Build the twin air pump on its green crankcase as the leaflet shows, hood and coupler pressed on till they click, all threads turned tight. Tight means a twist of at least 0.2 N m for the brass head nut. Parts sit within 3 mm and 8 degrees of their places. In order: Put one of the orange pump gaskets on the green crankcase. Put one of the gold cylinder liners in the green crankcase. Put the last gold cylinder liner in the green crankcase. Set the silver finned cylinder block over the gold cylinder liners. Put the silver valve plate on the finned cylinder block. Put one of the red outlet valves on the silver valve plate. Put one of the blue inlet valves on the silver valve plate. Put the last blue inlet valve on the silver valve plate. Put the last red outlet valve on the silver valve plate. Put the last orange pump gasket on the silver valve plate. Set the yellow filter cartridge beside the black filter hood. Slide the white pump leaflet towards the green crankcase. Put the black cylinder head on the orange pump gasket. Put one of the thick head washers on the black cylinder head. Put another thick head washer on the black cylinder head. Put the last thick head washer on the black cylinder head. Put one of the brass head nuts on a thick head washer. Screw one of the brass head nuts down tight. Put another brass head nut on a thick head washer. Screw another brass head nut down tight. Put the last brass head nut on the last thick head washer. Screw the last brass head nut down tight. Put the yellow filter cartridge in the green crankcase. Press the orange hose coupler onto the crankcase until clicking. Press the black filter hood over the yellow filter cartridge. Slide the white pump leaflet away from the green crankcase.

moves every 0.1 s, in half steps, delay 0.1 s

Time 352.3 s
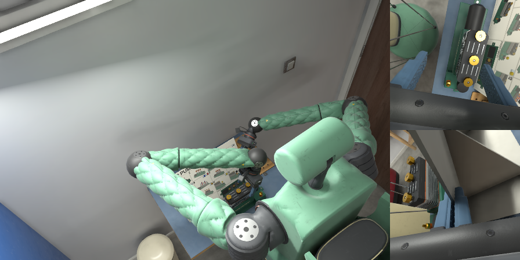C550 R527872504448550431452550572003e674804523 L530844441477596486447500585079e421769433

R485496519502502501500
R485496519502504501500
R485496519
R485496519500504500507
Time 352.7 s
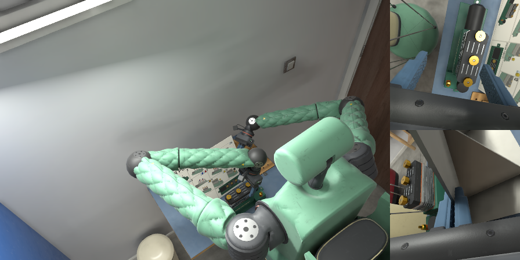C550 R524872508447550431452550572003e671805524 L530844441477596486447500585079e421769433

R485496519
R485498519
R487498520
R487496520502504501500e476502508
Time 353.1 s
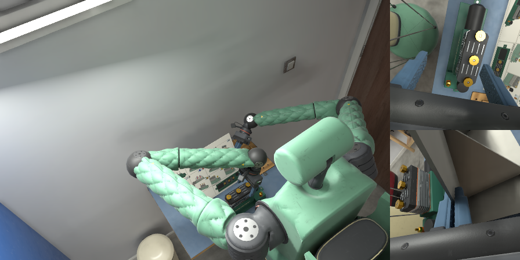C550 R521872513447550431453550573003e668805524 L530844441477596486447500585079e421769433

R487496515
R492496509
hold
hold
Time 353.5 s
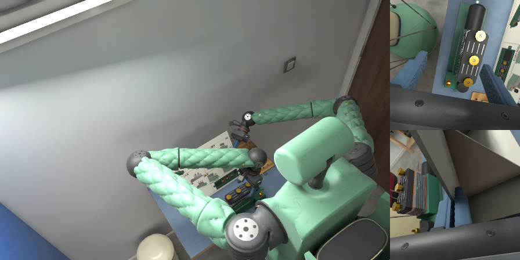C550 R518872517446549432453550573003e665805525 L530844441477596486447500585079e421769433

hold
R499498497501502498532
hold
hold
